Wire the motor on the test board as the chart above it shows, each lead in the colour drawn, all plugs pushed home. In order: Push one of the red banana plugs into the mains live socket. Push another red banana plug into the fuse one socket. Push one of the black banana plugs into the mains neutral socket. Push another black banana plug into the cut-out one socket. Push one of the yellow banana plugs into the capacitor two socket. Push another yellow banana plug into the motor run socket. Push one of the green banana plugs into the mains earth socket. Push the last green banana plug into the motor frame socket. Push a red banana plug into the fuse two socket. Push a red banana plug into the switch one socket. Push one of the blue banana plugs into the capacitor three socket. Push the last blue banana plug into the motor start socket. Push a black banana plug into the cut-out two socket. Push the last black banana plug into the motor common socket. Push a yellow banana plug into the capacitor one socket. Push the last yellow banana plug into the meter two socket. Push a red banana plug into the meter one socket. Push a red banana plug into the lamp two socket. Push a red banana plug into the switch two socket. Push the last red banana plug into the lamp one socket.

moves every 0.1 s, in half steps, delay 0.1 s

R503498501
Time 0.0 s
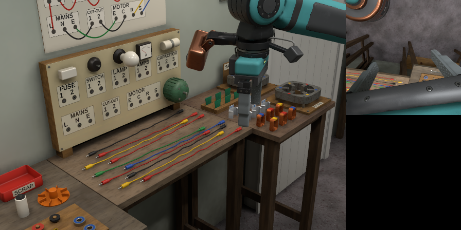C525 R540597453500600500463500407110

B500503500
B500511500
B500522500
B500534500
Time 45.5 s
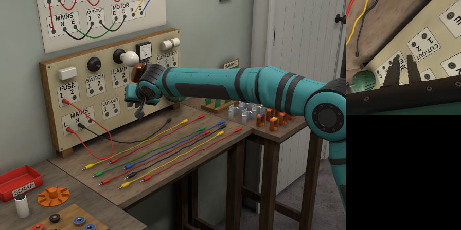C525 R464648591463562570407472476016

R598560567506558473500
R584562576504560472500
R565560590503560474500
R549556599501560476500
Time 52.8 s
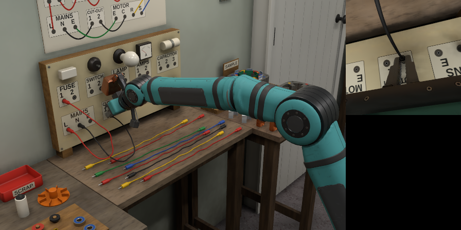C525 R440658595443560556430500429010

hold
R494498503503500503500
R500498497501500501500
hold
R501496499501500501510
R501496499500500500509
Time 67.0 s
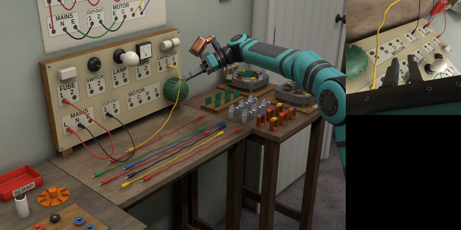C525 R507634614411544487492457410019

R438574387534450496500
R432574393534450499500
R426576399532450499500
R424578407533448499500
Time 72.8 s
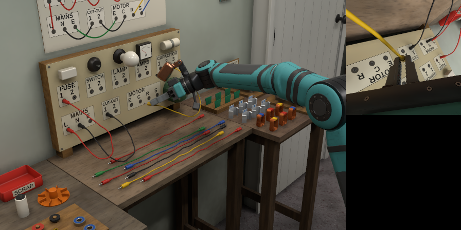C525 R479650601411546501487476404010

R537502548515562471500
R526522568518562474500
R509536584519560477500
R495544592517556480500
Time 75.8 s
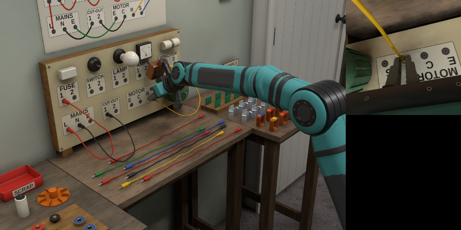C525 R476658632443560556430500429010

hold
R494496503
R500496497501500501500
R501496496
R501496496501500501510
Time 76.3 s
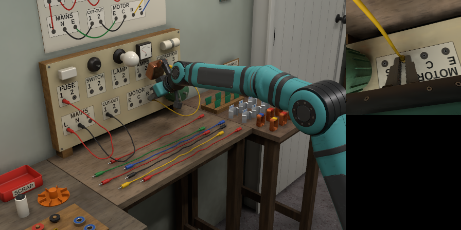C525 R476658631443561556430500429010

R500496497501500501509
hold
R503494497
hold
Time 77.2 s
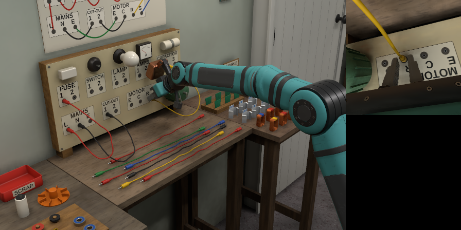C525 R476658631443560556430500429019

R524466476
R538448465506502497500
R551428452507502496500
R558420445510504496500
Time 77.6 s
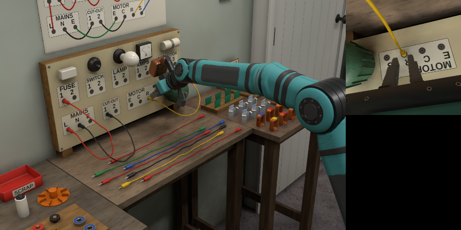C525 R481651627444559558429502429019

R559414438511502494500
R561414430513502493500
R561412417513498493500
R560412405514496491500
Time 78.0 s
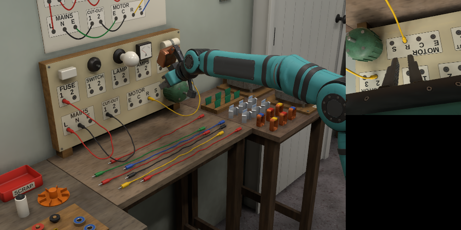C525 R490639617446557562429509430019

R551424388513492493500
R536440373513488493500
R517468363509480494500
R497494357506476497500
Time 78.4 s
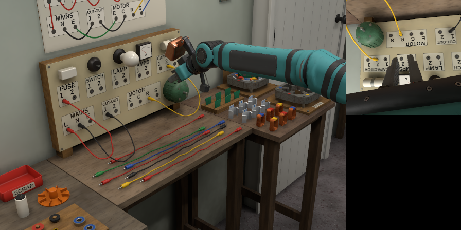C525 R498626596445554563434518427019

R478522356501470499500
R463542356497466500506
R451556361494464499500
R444566366493462500500
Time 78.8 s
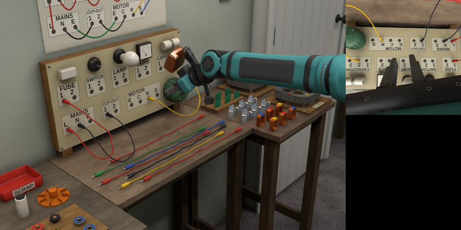C525 R493632572435555552449519416025

R435574371491462501500
R431578376489460501500
R425582383489458501500
R423584389489458500500
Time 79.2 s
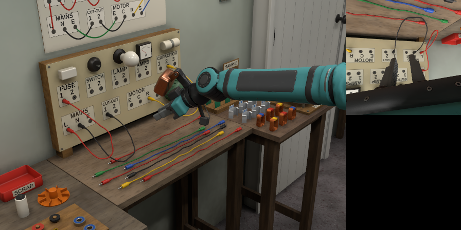C525 R484643553426556537466515407025

R416588395487456500500
R412586401487454499500
R404584418487450497500
R397578439488446498500
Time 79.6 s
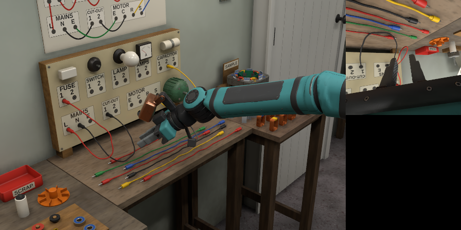C525 R470658536420559513490509401025

R396562472488446497500
R400546502488450498500
R413526528490458497500
R430512539492468499500
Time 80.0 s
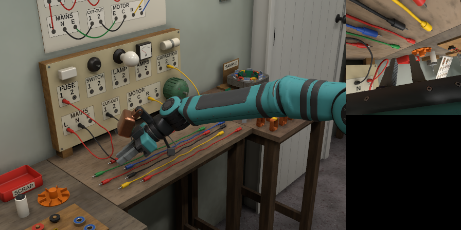C525 R452669531422561486520503402025

R455502533496480501500
R477498521498488501500
R491496508
hold
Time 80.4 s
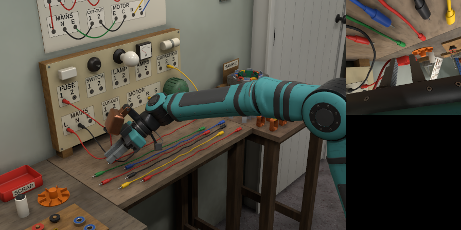C525 R445670536424560474532500405025

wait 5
R501498498
hold
hold
R499500497502500501500
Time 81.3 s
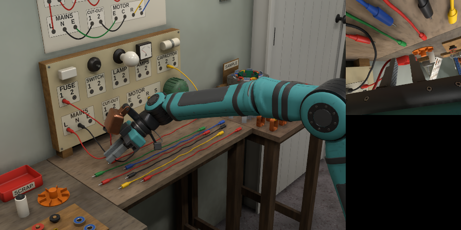C525 R444670537424560474532500405025

R497506497504502501500
R494516494509504505500
R490526492512508508500
R484526491516516516500
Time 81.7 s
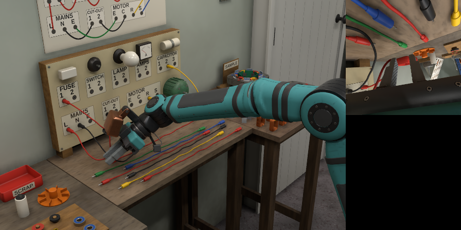C525 R443673536423559478531504405025

R478520489516524522500
R475512486506518514500
R472508487494506500500
R475516491485492486500
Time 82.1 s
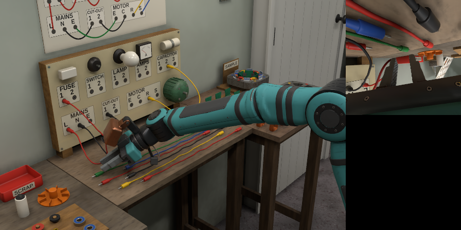C525 R440676535416553489520512403025

R483524494483484482500
R493524494489486485500
R499522498494490490500
R501512498
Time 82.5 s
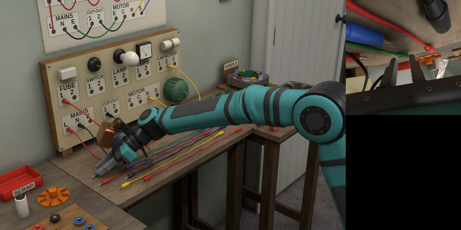C525 R437680534422559478528501404025

hold
hold
R501498498500500500475
hold
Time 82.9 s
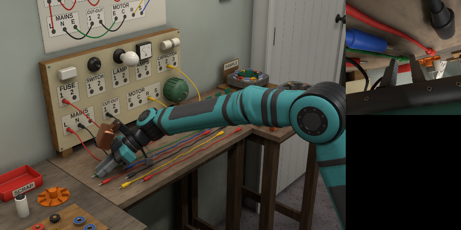C525 R437682534423560477529500404025

hold
hold
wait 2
R503492497
R506484495500502500500
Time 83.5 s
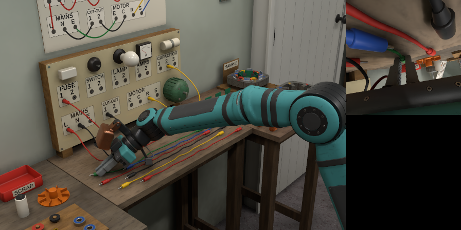C525 R437682534423560477529500404010

R515472486501504502500
R525460474501508504500
R539454459502514507500
R552448448501520511500
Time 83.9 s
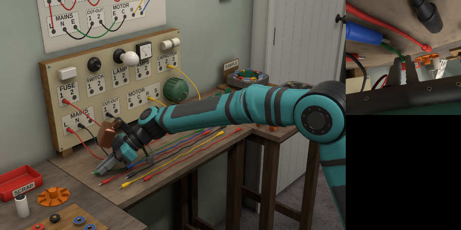C525 R438679532422559478527501404010

R572440438503528513500
R588428436503536515500
R593410450500540512500
R586396475497540508500
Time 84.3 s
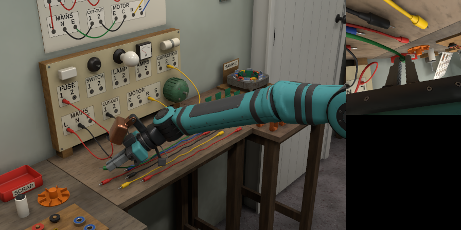C525 R451667522415553494509503400010

R567384512494536504500
R548376542492534500500
R530372571488532497500
R515374591485532495500
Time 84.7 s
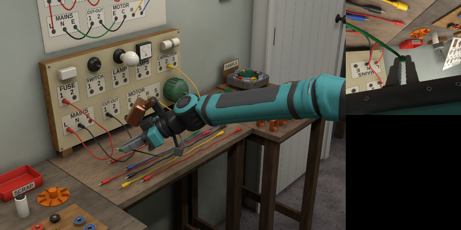C525 R462648524415551510488499401010

R499390607483532496500
R486410617483534495500
R469442619485536495500
R454476613486538496500
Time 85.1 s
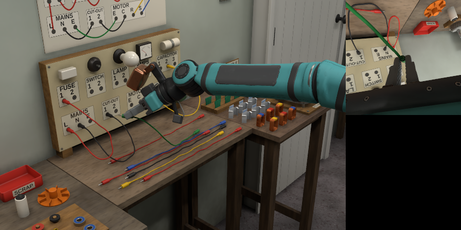C525 R462630542419555520470490405010

R439522604489540498500
R429560595491540499500
R421590583494540501500
R417606573497536502500
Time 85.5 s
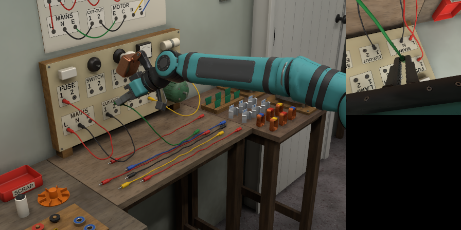C525 R453632559426559532451485414010

R417608563498532501500
R421602558500528500500
R429578549500520500500
R442554540501514502500
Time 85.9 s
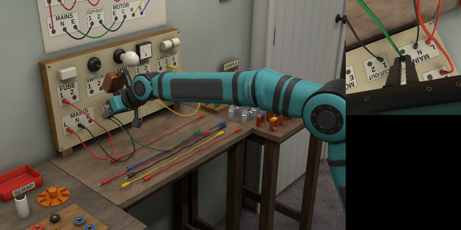C525 R438653572434560546434483427010

R465526527
R481510515
hold
hold
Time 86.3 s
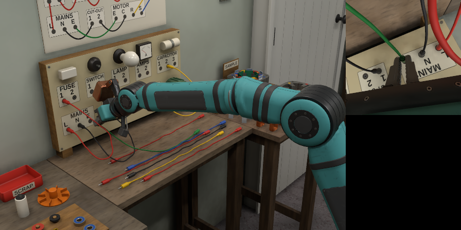C525 R431658577436559549431483430010

hold
hold
hold
hold
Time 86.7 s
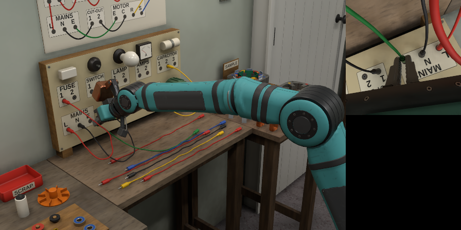C525 R431658577436559549431483430010

hold
hold
hold
R499496501
R493496504
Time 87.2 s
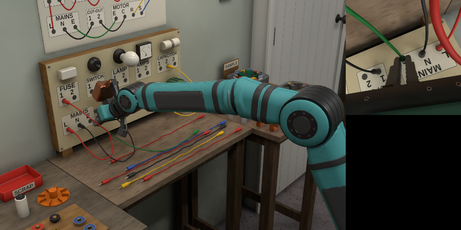C525 R431658577436559549431483430010

R490496507
R490496507
R493496507500500500500
R493496507
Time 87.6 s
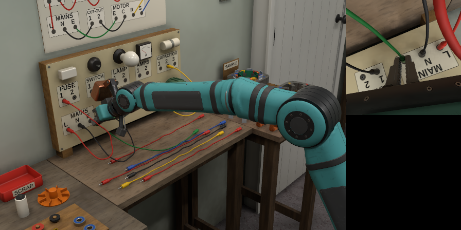C525 R430658579436559549431483430010

R493498507
R491498508
R491498508501500501500
R490498510503500503500
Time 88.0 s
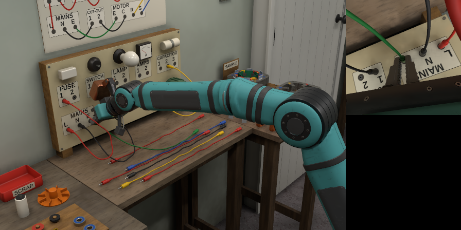C525 R428658580436559549431483430010

R489498508
R487498510
R486498511
R486498511
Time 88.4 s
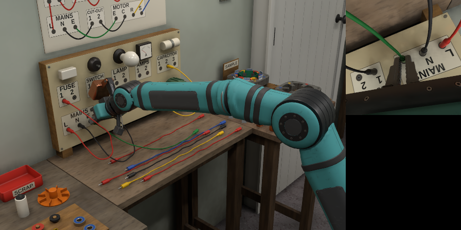C525 R427658581436559549431483430010

hold
hold
hold
R494498503
R499496499501500501500
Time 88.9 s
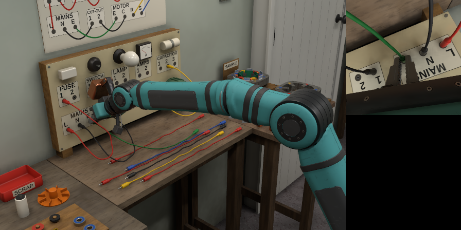C525 R427658582436560549431483430010

R500496497
R501496499500500500510
R501496499500500500509
hold
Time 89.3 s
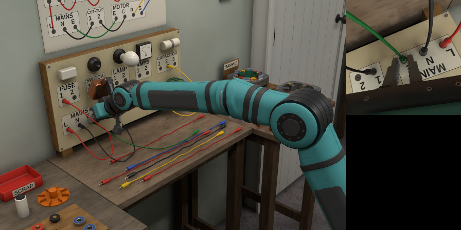C525 R427658582436559549431483430020

hold
hold
R500496497
hold
hold
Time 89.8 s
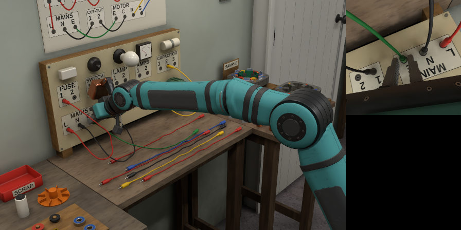C525 R427658582436560549431483430019

R506492494
R513484490
R526464480499502499500
R537444472497506494500
R552424473494514489500
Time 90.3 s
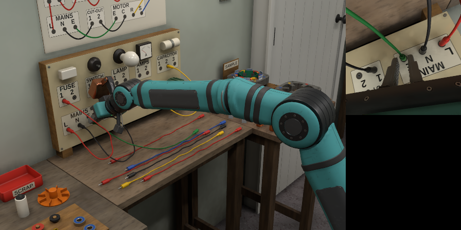C525 R428657581436560549431483430019

R569420478493522484500
R596432489494532486500
R619454495496540489500
R636476498499544494500
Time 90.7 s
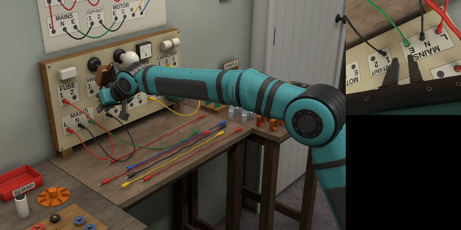C525 R439644577446566553422486439019

R643492502502546497506
R645506503504546498500
R648516506506546496500
R647528509508546497500
